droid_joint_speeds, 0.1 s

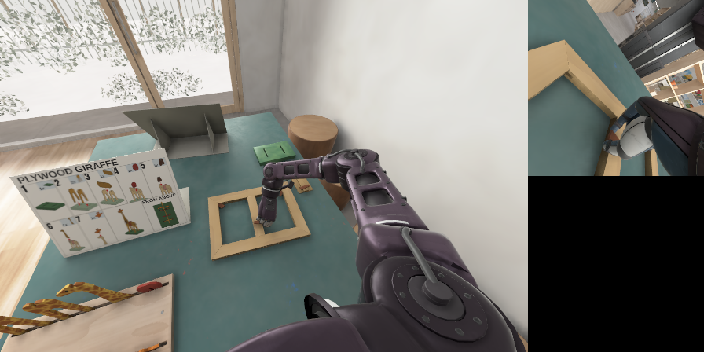R joints 69 44 -104 79 120 -72 -141, 410 -169 831, 11 25 -96, -93 37 -2, 7, tips 13 25 105, 13 52 106, 6 37 59, -9 34 52, -18 33 47. Torso joints 726. Base. Head -24 48. Camera 123 -35 1445, 61 -27 -75, -41 -91 0

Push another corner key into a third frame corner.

[-0.01, -0.11, -0.03, -0.11, -0.03, -0.08, -0.03, 1.00, 0.000, 0.000, 0.000, 0.000, 0.000, 0.000, 0.000, 0.000, 0.000, 0.000, 0.000, 0.000, 0.000, 0.000, 0.000, 0.000, 0.000, 0.000, 0.00, 0.00, 0.00]
